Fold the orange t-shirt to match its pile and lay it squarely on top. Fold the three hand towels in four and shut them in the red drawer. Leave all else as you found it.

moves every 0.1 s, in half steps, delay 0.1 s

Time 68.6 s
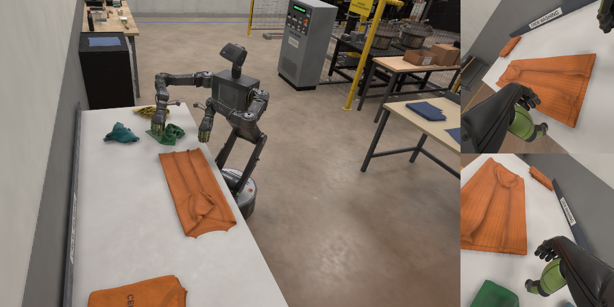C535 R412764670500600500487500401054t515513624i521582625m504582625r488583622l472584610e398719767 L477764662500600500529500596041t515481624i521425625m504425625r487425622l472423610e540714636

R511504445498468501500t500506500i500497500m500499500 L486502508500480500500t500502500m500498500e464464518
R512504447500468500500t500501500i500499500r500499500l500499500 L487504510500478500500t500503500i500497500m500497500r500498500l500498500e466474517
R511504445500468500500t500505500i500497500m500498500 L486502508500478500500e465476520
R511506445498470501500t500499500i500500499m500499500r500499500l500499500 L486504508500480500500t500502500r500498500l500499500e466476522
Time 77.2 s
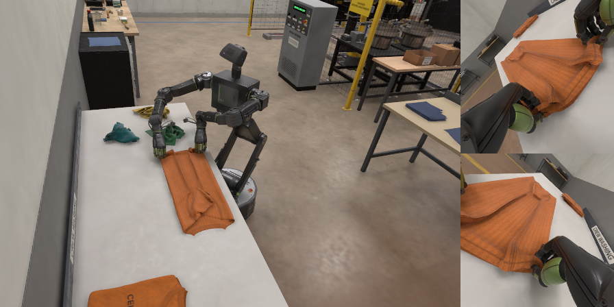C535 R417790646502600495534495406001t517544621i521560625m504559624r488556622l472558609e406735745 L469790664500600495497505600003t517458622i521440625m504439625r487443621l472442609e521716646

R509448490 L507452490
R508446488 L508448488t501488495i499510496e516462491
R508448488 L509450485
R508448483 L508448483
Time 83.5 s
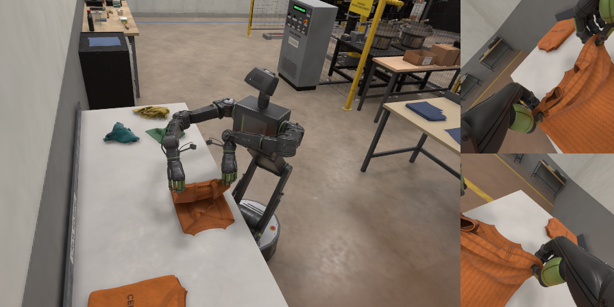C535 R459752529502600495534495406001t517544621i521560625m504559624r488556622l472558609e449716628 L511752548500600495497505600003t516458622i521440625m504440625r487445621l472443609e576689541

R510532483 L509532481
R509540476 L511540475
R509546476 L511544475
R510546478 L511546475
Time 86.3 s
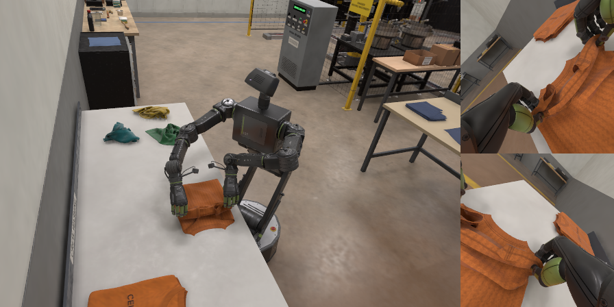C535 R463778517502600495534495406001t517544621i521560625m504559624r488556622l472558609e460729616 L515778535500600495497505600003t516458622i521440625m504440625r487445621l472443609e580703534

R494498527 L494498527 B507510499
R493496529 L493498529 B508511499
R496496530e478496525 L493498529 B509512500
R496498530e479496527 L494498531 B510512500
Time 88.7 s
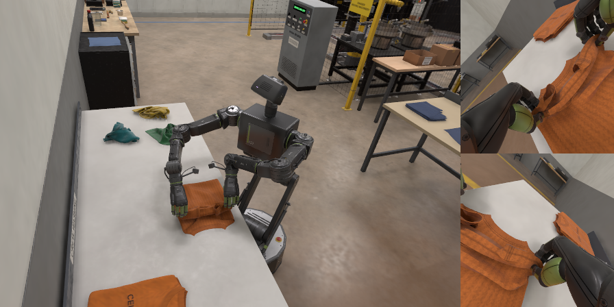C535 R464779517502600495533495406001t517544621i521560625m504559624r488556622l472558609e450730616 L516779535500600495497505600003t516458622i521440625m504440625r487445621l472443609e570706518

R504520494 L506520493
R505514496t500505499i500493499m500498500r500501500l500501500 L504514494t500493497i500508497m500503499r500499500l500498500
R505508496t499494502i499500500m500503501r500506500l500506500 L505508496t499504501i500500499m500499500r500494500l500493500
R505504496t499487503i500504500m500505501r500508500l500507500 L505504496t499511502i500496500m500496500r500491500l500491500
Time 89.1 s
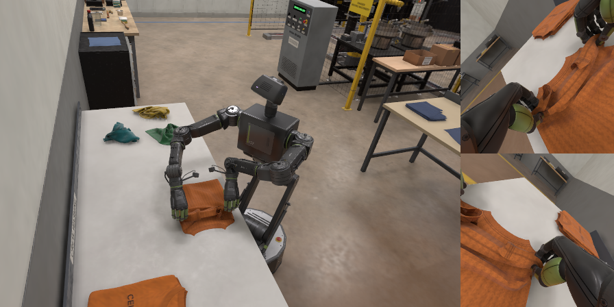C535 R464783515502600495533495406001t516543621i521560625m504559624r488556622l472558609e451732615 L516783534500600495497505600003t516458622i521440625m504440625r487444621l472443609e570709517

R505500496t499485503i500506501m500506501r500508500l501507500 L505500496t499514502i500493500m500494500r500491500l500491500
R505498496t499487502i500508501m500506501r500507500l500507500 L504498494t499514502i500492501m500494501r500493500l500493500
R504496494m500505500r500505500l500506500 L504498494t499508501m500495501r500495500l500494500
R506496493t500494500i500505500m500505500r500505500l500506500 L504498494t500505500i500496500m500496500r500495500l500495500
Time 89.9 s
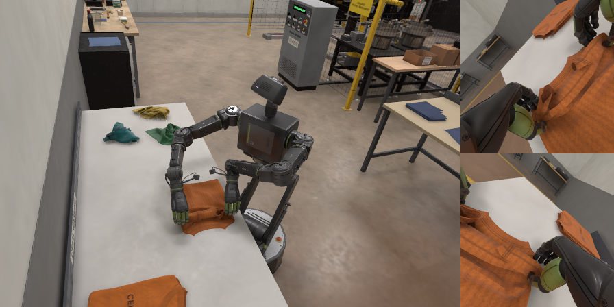C535 R465784513502600495533495406031t515524625i521570626m504570626r488570622l473572609e453733612 L517784531500600495497505600033t515477625i521429626m504429625r487429621l472427609e573709516

R508496483i500504500m500504500 L508500483t500504500m500496500
R511498480t500495500i500505500m500505500r500505500l500505500 L508500479t500504500i500496500m500496500r500496500l500496500
R511500475t500496500r500504500l500504500 L509500476t500504500i500497500m500497500r500496500l500497500
R512500473i500503500m500503500 L510500474
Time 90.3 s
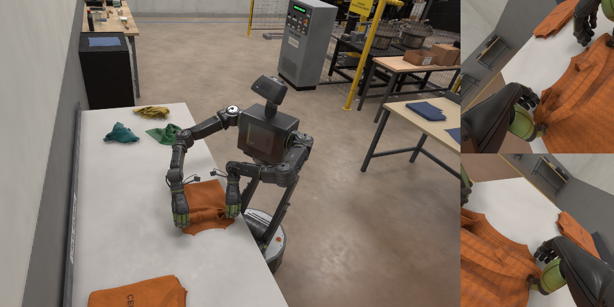C535 R466784509502600495533495406044t515517625i521577626m504577626r488577622l473579610e455733608 L518784527500600495497505600045t515483625i521423626m504423625r487423621l472421609e575709515

R512498473 L511500471m500499500e520494491
R512498473 L512498473e522492490
R511496475 L511496475e522494490
R511490480 L510490478e517490495
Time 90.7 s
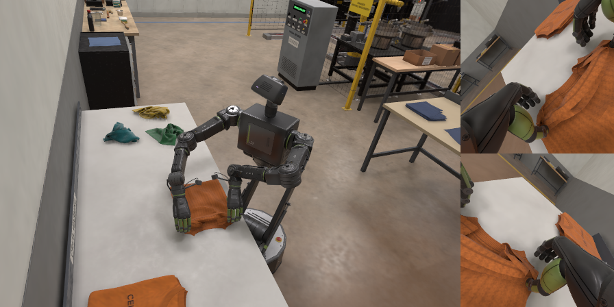C535 R469785503502600495533495406050t515515625i521579626m504580626r488580622l473582610e460733602 L520784521500600495497505600049t515485625i521421626m504421625r487420621l472419609e580708513

R508480483 L508482483e515488495
R503468492 L506468493e515486495
R502454499 L502454499e507474501
R499448512 L498448510
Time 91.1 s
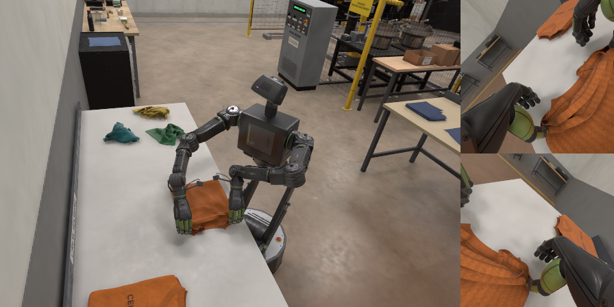C535 R470781499502600495533495406050t515515625i521579626m504580626r488580622l473582610e462731598 L522781517500600495497505600049t515486625i521421626m504421625r487420621l472419609e584705512

R495446519 L495446519
R496462517 L496464517
hold
L500498500
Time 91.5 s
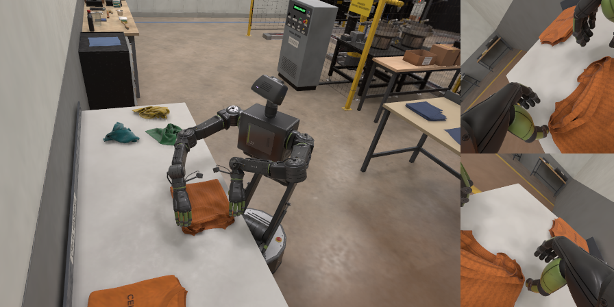C535 R469771501502600495533494406050t515515625i521579626m504580626r488580622l473582610e459726601 L521771520500600495497505600049t515486625i521421626m504421625r487420621l472419609e584700513

hold
hold
hold
R504496514t500502500i500498500m500498500r500498500l500498500 L507494510
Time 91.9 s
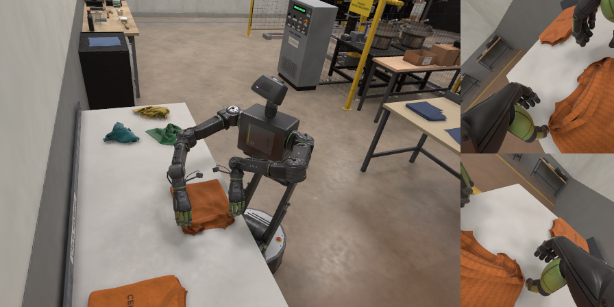C535 R469772501502600495533495406050t515515625i521579626m504580626r488580622l473582610e459726601 L521771520500600495497505600049t515486625i521421626m504421625r487420621l472419609e584700513

R509498526t500505500i500495500m500494500r500495500l500497500 L512490517
R516500541i500495500r500495500l500497500e474496535 L517486528
R522500549t501504499i500498499m500499499r500494500l500494500 L520486535
R523500553t501511498i500494499m500498499r500494500l500493500 L523486538
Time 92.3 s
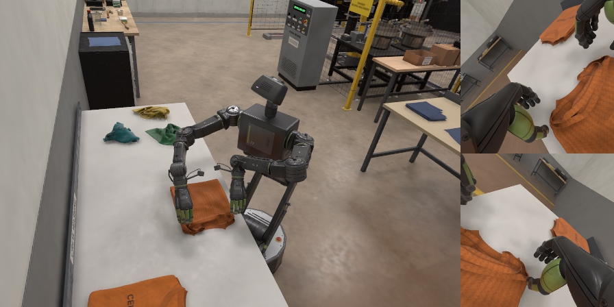C535 R470772505502600495533495406043t515518625i521576626m504576626r488577622l472580610e456726606 L522770522500600495497505600049t515486625i521421626m504421625r487420621l472419609e584699513

R524502550t500504500i500495500m500495500r500494500l500492500 L524488535
R526502545t500502500m500496500r500494500l500496500 L523490533e494480507
R530504544t500501501i500496500m500491500r500494500l500495500 L523492533e489466514
R534506542t500503500i500495500m500495500r500495500l500495500 L525494533e491474510
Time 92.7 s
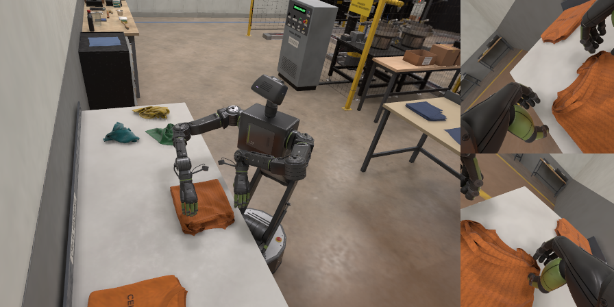C535 R475772515502600494533494406031t515525624i521570625m504572625r488569622l472571610e450726615 L527768530500600494497506600049t515486625i521421626m504421625r487420621l472419609e583697514

R535508539t500505500i500495500m500495500r500495500l500495500 L525498533e493490505
R537514540i500495500m500495500l500496500 L528500534e493498503
R540518541t500504500i500495500r500496500l500495500 L528500534e490490507
R541520539t500504500i500495500m500495500 L530502533e487486510
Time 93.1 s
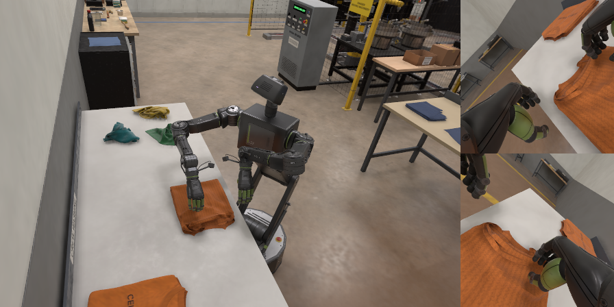C535 R483775526502600495533494406021t515528624i521564625m504564625r488562622l472565610e447727622 L532767538500600495497505600049t515486625i521421626m504421625r487420621l472419609e581693515

R538524536i500495500m500495500r500497500l500496500 L529502531e486482513
R532528528t500504500i500496500 L527504525e489488509
R528530518t500504500 L525504522
R529532502t500501500 L524506514
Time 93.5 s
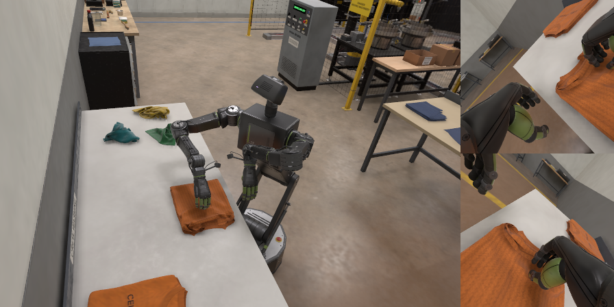C535 R490780533502600495533494406011t516533624i521558625m504558625r488559622l472560610e446730626 L538768544500600494498506600049t515486625i521421626m504421625r487420621l472419609e578690518

R530532484t500506499i500496499m500498500 L521508504
R528520468t499500500i500499500m501500500r500498500l500499500 L518504490
R523508457t500504499i500498499m500499499r500493500l500494500 L513500479
R519500448t500499500i500502500m500501500r500500499l501500500 L511498471
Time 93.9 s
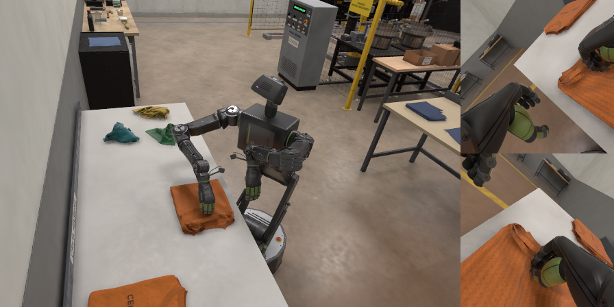C535 R495786532502600495533495406004t516537624i521555625m504556625r488558622l472560610e449734622 L542770546500600495498505600049t515486625i521421626m504421625r487420621l472419609e579691517

R517498444 L514498468
R522498445t500499501i500502501r500504500 L514498468
R525500443e530496445 L516498467
R522500446 L514498468
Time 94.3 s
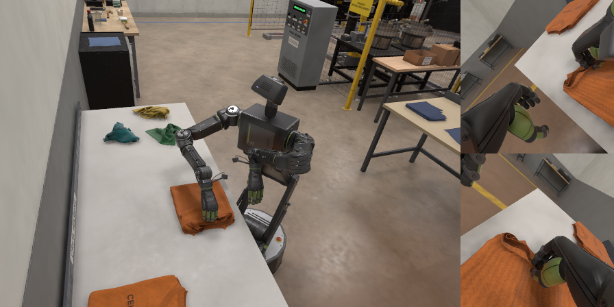C535 R500787519502600495534495406006t515536624i521557625m504557625r488558621l473559610e455735611 L545770538500600495498505600049t515486625i521421626m504421625r487420621l472419609e587690514

R517498453 L509498472
R501492467 L498496481
R482486479 L488496488
R468474486 L479494487
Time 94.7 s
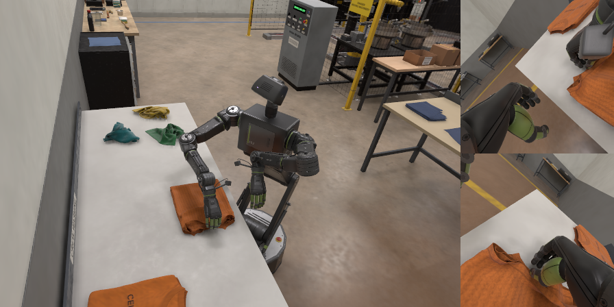C535 R503787509502600495534495406006t515536624i521557626m504557625r488558622l473560610e460734602 L547770532500600495498505600049t515486625i521421626m504421625r487420621l472419609e594690512

R463464486 L474494485e493494503
R459458485 L469494485
R459456485t500497500i500503500m500503500r500503500l500503500 L469494483i500499500m500499500l500499500
R458462488 L469496485
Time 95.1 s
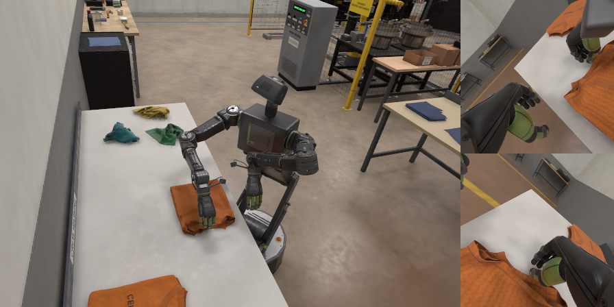C535 R495781505502600495533495406006t515536624i521557626m504557625r488558622l473560610e460731601 L541769528500600495497505600049t515486625i521421626m504421625r487420621l472419609e593689513

R458468490t500495500i500505500m500505500r500505500l500505500 L470496487t500501500i500499500m500499500l500499500
R456472495t500493500i500507500m500507500r500507500l500507500 L467498490i500499500
R456474500t500495500i500505500m500505500r500504500l500505500 L466498491t500502500i500498500m500499500r501498500l500499500
R451478504t500489500i500510500m500510500r500510500l500509500 L464498494
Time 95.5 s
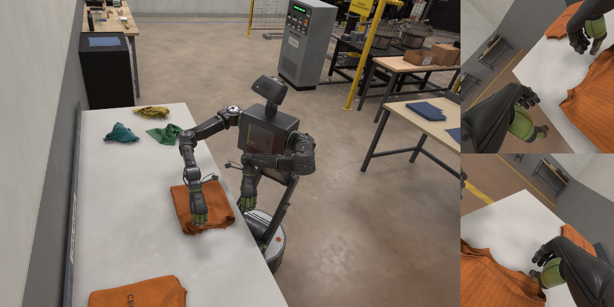C535 R486774502502600495534495406016t515531624i521563626m504563625r488564622l473565610e460728601 L534768525500600495497505600051t514486625i521420626m504420625r487420621l472418609e590690513

R450480507t500495500i500504500m500504500r500504500l500504499 L463498496m500498500r500498500l500498500
R448482510t500487500i500512500m500512500r500511500l500512500 L460498498t501501500i500499500
R448482512t500496500i500504500m500504500r500504500l500504500 L460498498t501501500e470500511
R457488512t500489500i500511500m500511500r500511500l500509500 L467498499
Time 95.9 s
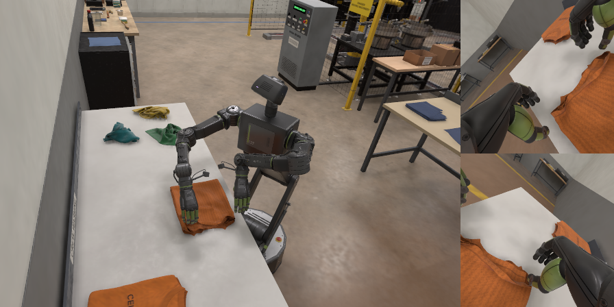C535 R475770502502600495533495406035t515522625i521571626m504572625r488572622l473574609e458726602 L526768523500600495497505600054t515487625i521419626m504418625r487418621l472415609e585691515

R472490510l500507499 L478496501t500501500
R485494506 L489496500
Rl500503500 L498498501
hold
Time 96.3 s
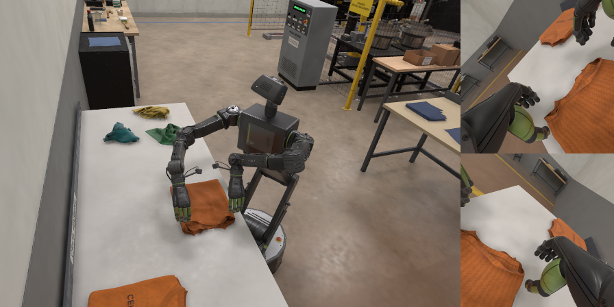C535 R468768504502600495533494406055t515512625i521582626m504582625r487583622l473584609e457726604 L520768523500600495497505600055t515488625i521418626m504418625r487418621l472415609e580691516

hold
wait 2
R502506504503500501500 L501506502502500499500
R502514505t500501500 L500514504504500500500
R503526507505500502500 L500524504507500501500
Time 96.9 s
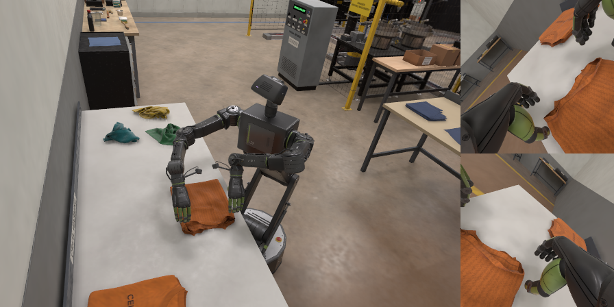C535 R468769504501600496533495406056t515511625i521582626m504582625r487583622l473585609e457726604 L520769523500600495497505600055t515489625i521418626m504418625r487418621l472415609e580692516

R503532507508500503500t500502500r500499500l500499500 L500532504507500501500
R502536505508500503500t500501500i500499500m500499500e509504490 L500534504508500499500
R502536505508500503500t500501500 L501536506509500500500t500499500i500501500l501501500
R502534505508500503500t500499500 L500536504509500500500m500501500
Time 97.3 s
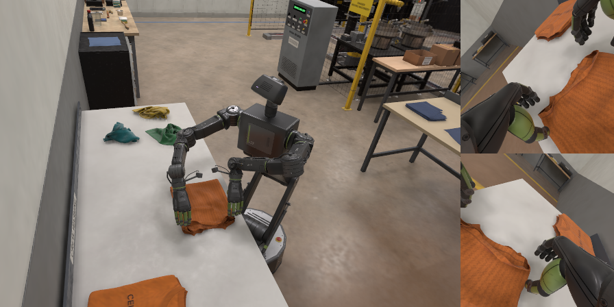C535 R468776505500600500533500406055t515512625i521582626m504582625r488582622l473584609e458727603 L520776524500600501497499600055t515489625i521418626m504418625r487418621l472415609e580696515

R504534505508500503500t500499500 L501536502509500500500
R503534501505500502500t500499500 L501534502e497522497
R501534502503500501500t500500499 L501534502503500501500e490516502
R501536502t500501500 L501534502e490520502
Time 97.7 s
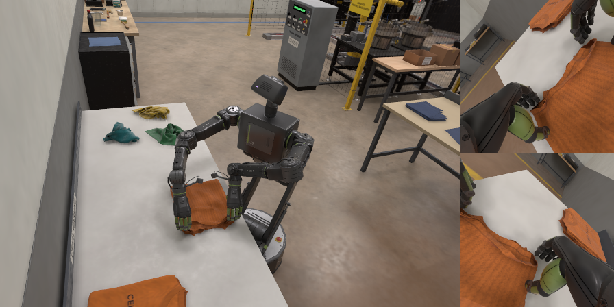C535 R468783506498600506533506406055t515512625i521581626m504582625r488582622l473584609e460730601 L520784524500600507497493600054t515488625i521419626m504419625r487418621l473416609e580702514

R501534502 L501532502
R503526501 L501526502
R501518502 L503518501
R501512502 L503514503i501499500
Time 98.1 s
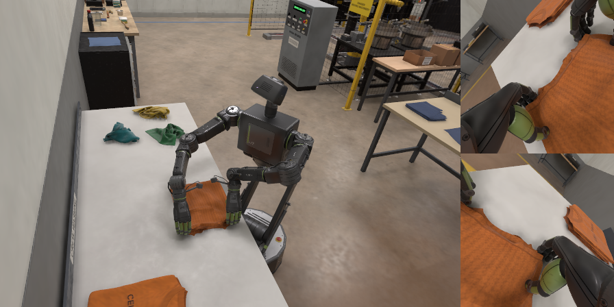C535 R468791506498600506533506406054t515512624i521581626m504582625r488582622l473584609e462733600 L519790524499600507497493600054t515488625i521420625m504419625r487418621l473416609e578705514

hold
L503514501
Rt500501500 Li500499501
hold
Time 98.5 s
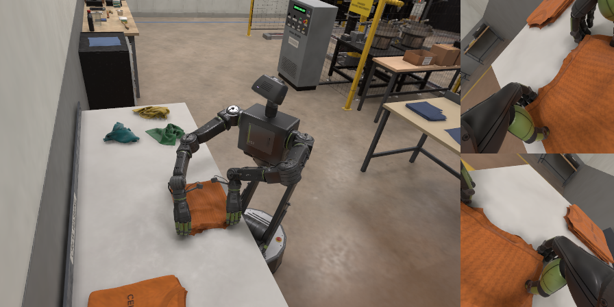C535 R468791506498600506533506406055t515511624i521581625m504582625r488582622l473584609e462734599 L519790524499600506497494600054t515489624i521420625m504419625r487418621l473416609e578706514

Li501498501
Ri501501500
Lt501498500
R502510504503500501500t500502500i501502500 L503514503504500498500i501497501
R502510504505500502500i500502500 L503514501507500497500
R501510502508498503500 L503514501510500498500t502498500i501497500
R501512502510498502500 L503516501513500499500i501496500
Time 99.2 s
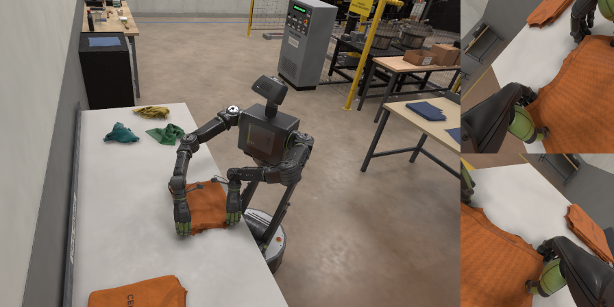C535 R468791506497600507533508406055t515512624i521581625m504582625r488582622l473584609e463733599 L519790524499600507497493600054t514488624i521420626m504419625r487418621l473416609e578706514

R501512502510500502500 L503516501513500499500
hold
hold
R500512504505500502500t500504500i501499500m500498500r500498500l500499500 L502516505508502499500t500496500i501498501m500502500r500502500l500501500
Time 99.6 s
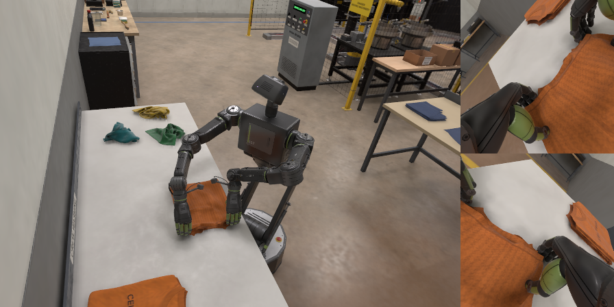C535 R468790506496599511533512406054t515512624i521581625m504582625r488582622l473584609e465732596 L519790524499599511497489599053t516488624i521420625m504419625r487418621l473416609e580706513

Rt500506500i500498500m500499500r500494500l500494500 Lt500494500i501502501r500507500l500507500
R500514504t501514499i500493500m500497500 Lt500486498i500507500m500504499r500507500
R500514504507500501500t501522496i500488499m500494499r500495500l500495500 L502518505507500497500t501478496i500512499m500506499r500506500l500506500
R499512507t502522495i500486499m500492499r500496500l500497500 L503516507509500496500t501478495i500513498m500507498r500505500l500504500
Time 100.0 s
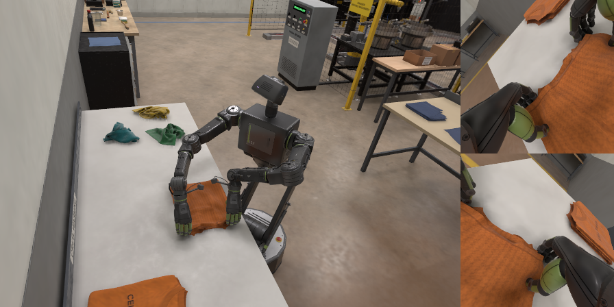C535 R468791505495599512533513406048t515517624i521580625m504580625r488577622l473579609e465732596 L519790524498599512497488599045t516482624i520422625m504421625r487423621l473422609e581706513

Rt501517496i500488499m500492499r500494500l500495500 L504514509t501483496i500511499m500508499r500505500l500505500
R499510507505500502500t501511497i500491499m500493499r500493500l500493500 L503512507506500499500i500507500m500507500r500506500l500506500
R500508509t500508498i500492499m500493499r500493500l500493500 L503510507506500499500t500493498i500505500m500506500r500506500l500506500
R499508507505498502500r500495500l500494500 Lt500494499i500505500m500505500r500506500l500506500
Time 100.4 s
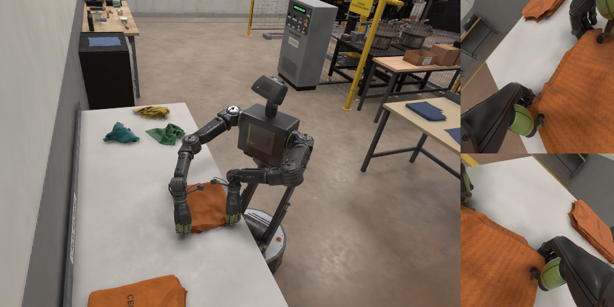C535 R468791506495599514533515407017t516537621i521566623m504571624r488571622l472573609e466732595 L519791524499599515497485599015t517463621i520436623m504430624r487429621l473428609e581706513

Rt500507498i500494499m500495499r500496500l500496500 L503510507505502498500t500494499m500504500r500505500
R500508504503500503500t500507499i500495500m500496500r500496500l500497500 Lt500493499i500505500m500503500r500504500l500503500
R499506507t501507498i500495500m500496500l500497500 L503510507505500498500t500491497i500506499m500504499r500504500l500503500
R499506507504500500500t501508497i500494499m500496499r500497500l500497500 Lt500490496i500507499m500504499r500504500l500503500
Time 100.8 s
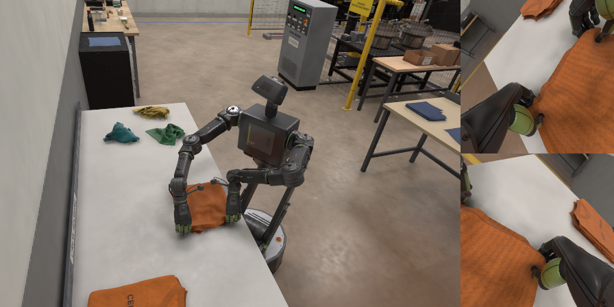C535 R468791506494599516533517407008t516540620i521561623m504565624r488565622l472567610e467731594 L519791524499599517497483599010t517462621i520438623m504435624r487436622l473434610e582707512

R499508507504500500500t501509497i499493499m500495500r500497500l500496500 L503512507504500498500t500489496i500507499m500504499l500503500
Rt501509497m501496499r500497500 L503512507504502500500t500489496i500508499
R499508507503500503500m501496499 L504512509506502499500t500488496m500504500r500502500l500502500
Rt501511497i500492498m500495499r500497500l500498500 Lt500487495i500508498r500502500
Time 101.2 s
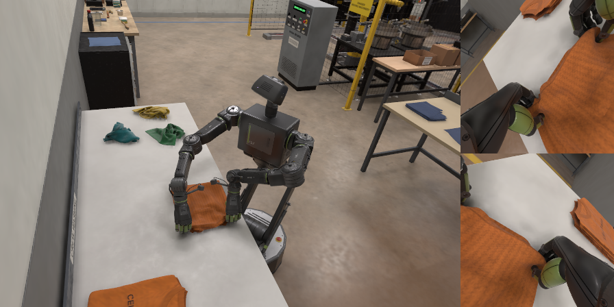C535 R468791506494598517533518407004t516542621i520559624m504562624r488561622l472562610e467731594 L519791525498598518497482598008t517462622i520440624m504438624r487439622l473437609e582707512

R499508507504500500500t501511496l500498500 L503512507t500486495i500508498m501504499r500503500l500502500
R499508507504500500500l500498500 L503512507505500498500i500509498m501504499l500502500
Rt501512495i500491497m500495498r500498500l500497500 Lt500485495r501503500
R499510507504500500500 L504512509m500504499l500502500
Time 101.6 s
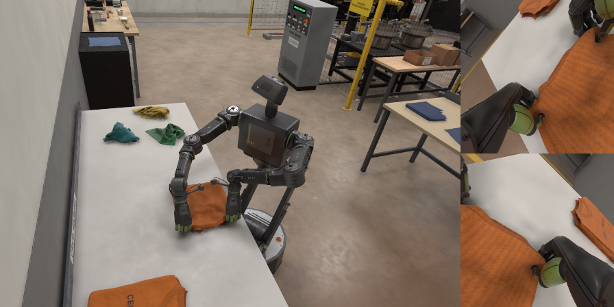C535 R468791507493598519533520408003t516542621i521559624m504561624r488558622l472560610e468731593 L519791525498598520498480598007t517462622i520441624m504439624r487440622l472439609e583707512

Rt501513495 L502512510504500498500t500484494i500509497m500504498r500503499
R499508507503500501500i499491497 Lt500484494i500510497m500505498l500502500
Rr500499500
Rm501495499
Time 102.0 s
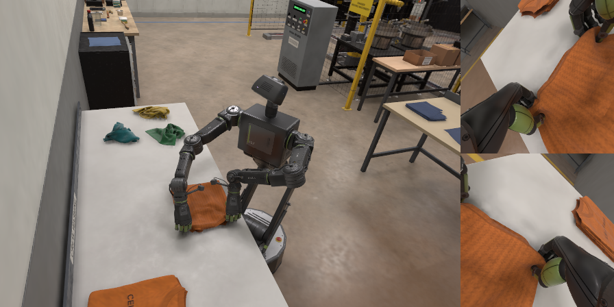C535 R468791507493598520533521408002t516542621i521558624m504560624r488557622l472558610e468731593 L519791525498598521497479598006t518462622i521442624m504440624r487442622l472442609e583707512

Ri500490497 Lt500483494
Lr501502500
Rt501514495m500495498r500499500l501499500 Lt500483493
Ri499490497m500494498 Li500510497m500505499l500501500
Lt500483493
Rt501515494i499489497r500499500l500499500
Ri500489496l500499500 Lt500482493i499511497m500505498r500502499
Rm500494498r500499500
Ri500489496l500499500 Lr500503500l500501500
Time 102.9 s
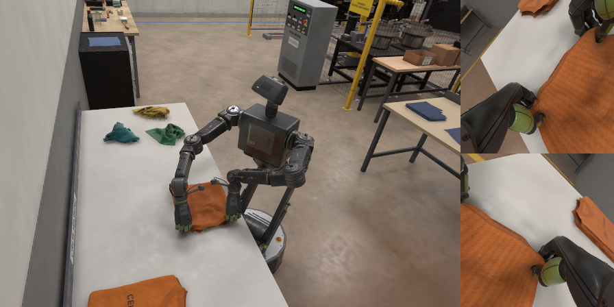C535 R468791507493598520533521408002t516542622i521558625m504559625r488554622l473556610e468730593 L519790525498598521497479598005t518462623i520442625m504442625r488444622l472443609e583707512

Rt501516493 Lt500481493i500511496m500505498
R499510507m501494497r500499500
Lr500502499
R497506508500500500500 L504510509501500497500t500480492i500511496l500501500
R498500510497500499500 L504504509497500497500m501505498
R498492510493500499500i499488496 L502496510492502497500
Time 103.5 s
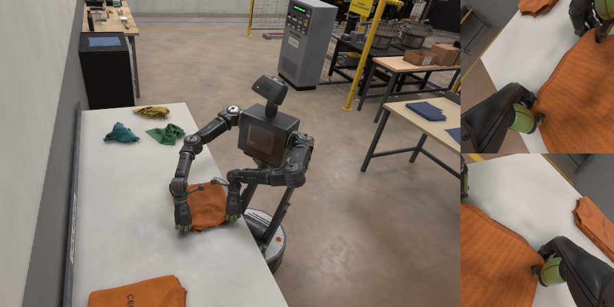C535 R468791507493598520533521408001t517542622i521558625m504559625r488553622l473555610e468730593 L519790525498598521497479598005t518462623i521442625m504442625r487445622l472444609e583707512

R496482511489500496500 L501484513488502499500
R496474511487502495500l500499500 L501476513487500499500i499512496e481478511
R500470511485502496500m500494497 L500472511485500500500m500505498r500502500
R500470509485500496500 L500472509485500500500
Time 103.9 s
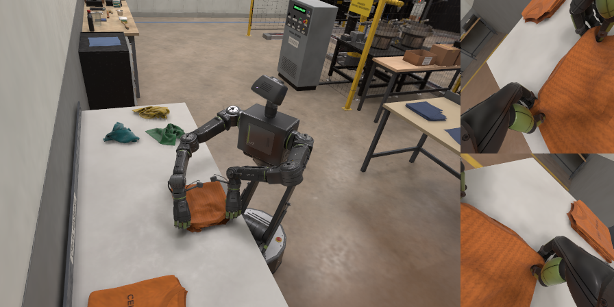C535 R467788508495599513533514407001t516542622i521558625m504558625r488553622l473555610e462731599 L519788527499599513497487599004t518461623i521442625m505443625r487446622l472445609e580704514

R500472509485500496500e477494528 L501472508485500500500i500513495
R499476507487500495500m500494498 L501476506487500499500m500505498
R501480506491500495500 L501482506490500498500
R502488504495500498500 L501488502l500501500
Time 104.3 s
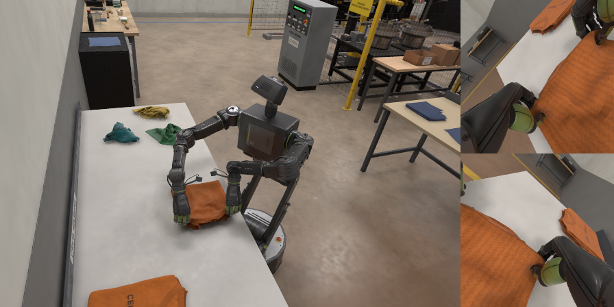C535 R467782509499600502533502406001t516542622i521558625m504558625r488553622l473554609e456730606 L518782528500600502497498600004t518461623i521442625m504443625r487446622l472445609e576700516

Rt501516493 L503494501498500501500
Rr500499500
hold
hold
